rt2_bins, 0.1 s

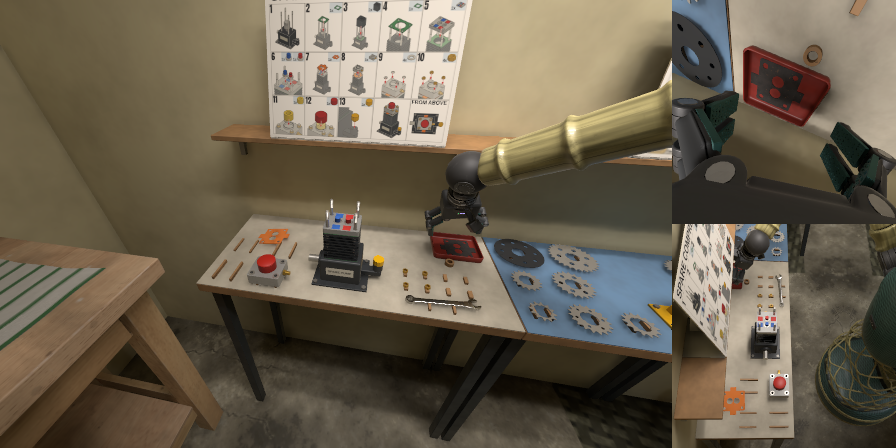R 729 -315 92, 41 -24 -88, 16 97 -19, 109. Camera 138 2 509, 82 2 -57, 2 -100 0

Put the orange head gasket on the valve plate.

0 123 141 140 131 129 128 6
